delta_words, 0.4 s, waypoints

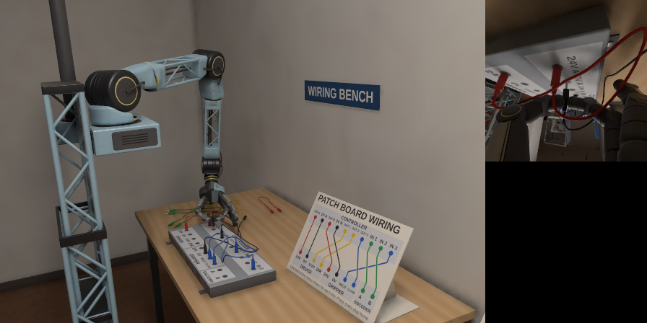R -159 687 1745, 4 70 -71, 100 3 9, 4, tips 0 -15 159, 30 94 176, 0 12 160, -30 94 176. Base. Camera 765, -1 24 97, 100 5 0

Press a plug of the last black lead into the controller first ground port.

R down 4 near 1 close 4t500511493i500500500m500485491r500500500 B500500500
